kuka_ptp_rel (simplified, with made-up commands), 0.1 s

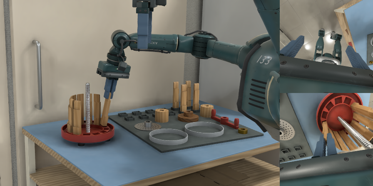R joints 96 58 -92 73 -92 83 -112, 567 -425 159, 20 -3 -98, 78 61 14, 6. L joints 151 25 -119 87 -38 97 -130, 398 125 415, 0 0 -100, 0 -100 0, 110. Torso joints 397. Base. Camera 326 1071 508, 8 -97 -22, -100 -9 2

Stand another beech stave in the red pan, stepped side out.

R: PTP_REL {A1 -0.15, A2 0.06, A3 -0.04, A4 0.18, A5 -0.06, A6 -0.17, A7 0.13}
R: GRIP(1.1)
